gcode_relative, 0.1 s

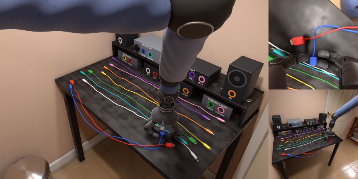R 259 -865 3, 10 -2 -99, 41 91 2, 26, tips 0 -25 159, 15 23 159, -15 24 160. Base. Camera -411 -650 775, 80 -10 -60, -12 -99 1

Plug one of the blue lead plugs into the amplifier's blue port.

G91 G1 X0.0 Y0.0 Z0.0 A0.0 B0.0 C0.0 S21.4
M100 (thumb) 0.0 4.4 0.7
M100 (index) 0.0 -5.0 0.1
M100 (middle) 0.0 -3.7 0.1
